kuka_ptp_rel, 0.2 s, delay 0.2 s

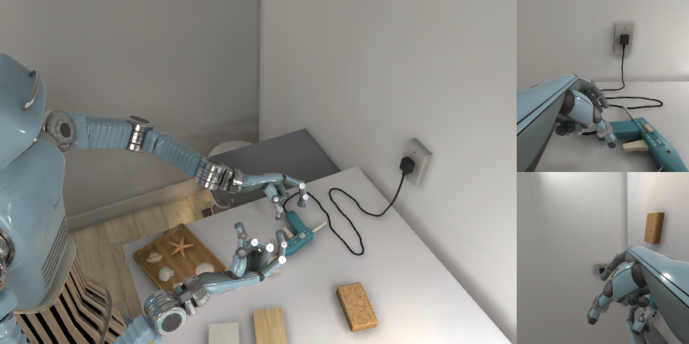R joints 25 33 -22 120 21 -19 149, 576 -10 251, 13 81 57, 93 10 -35, 41, tips 17 44 128, 17 134 128, 7 69 81, -9 63 72, -21 61 63. L joints 29 52 -28 108 3 -56 107, 652 239 51, 42 -49 -77, -81 -58 -8, 60, tips 16 -51 128, 26 -127 128, 7 -127 127, -9 -63 68, -21 -60 62. Torso joints 291. Camera 593 -627 1043, -2 71 -70, 100 4 1

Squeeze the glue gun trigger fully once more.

R: PTP_REL {A1 0.04, A2 0.00, A3 -0.04, A4 -0.12, A5 0.03, A6 0.07, A7 -0.01}
R: GRIP(39.9)
L: PTP_REL {A1 0.10, A2 2.94, A3 2.17, A4 5.51, A5 3.45, A6 -4.41, A7 0.02}
L: GRIP(60.0)
L: SET_ring({ring_x 0.1, ring_y -0.1, ring_z 1.1})
